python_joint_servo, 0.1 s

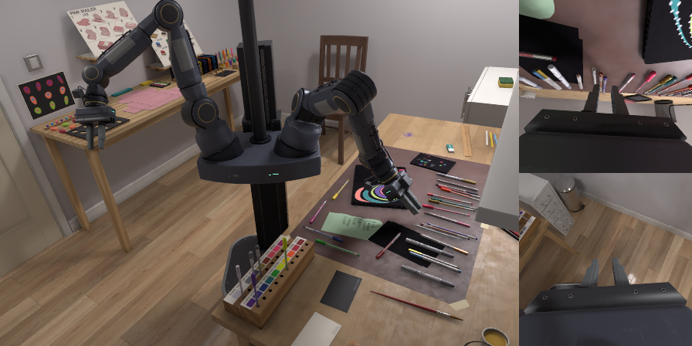R joints 46 -13 -11 113 27 48 -79, 313 -480 347, 60 2 -80, 3 -100 0, 24. L joints 10 60 -54 130 -7 -52 -140, 297 528 54, 37 60 -71, -85 53 0, 20. Torso joints 538. Base. Camera 1304 171 820, -85 -12 -51, -8 99 -10
right.servo_j([0.801, -0.224, -0.200, 1.975, 0.474, 0.832, -1.384])
right.gripper.move(0.024)
left.servo_j([0.182, 1.046, -0.939, 2.264, -0.126, -0.914, -2.444])
left.gripper.move(0.020)
torso.move(0.538)
base.move(0.000, 0.000, 0.000)

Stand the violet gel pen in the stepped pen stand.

right.servo_j([0.801, -0.222, -0.201, 1.978, 0.476, 0.828, -1.387])
left.servo_j([0.198, 1.063, -0.915, 2.242, -0.099, -0.907, -2.453])
left.gripper.move(0.013)
torso.move(0.539)
